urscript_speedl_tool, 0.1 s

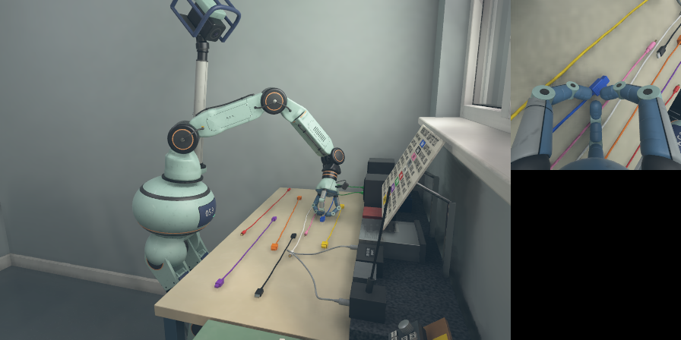R 255 470 1299, -24 82 -52, -96 -28 1, 15, tips 0 -15 133, 13 8 133, -13 8 133. Base. Camera 487, -1 21 98, 100 3 0

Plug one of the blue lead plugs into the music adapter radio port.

speedl(in_tool([-0.004, -0.009, 0.033, 0.00, 0.00, 0.00]), a=5)
rq_move(228)
set_thumb([0.000, 0.000, 0.000])
set_index([0.000, 0.000, 0.000])
set_middle([0.000, 0.000, 0.000])
set_base([0.000, 0.000, 0.00])
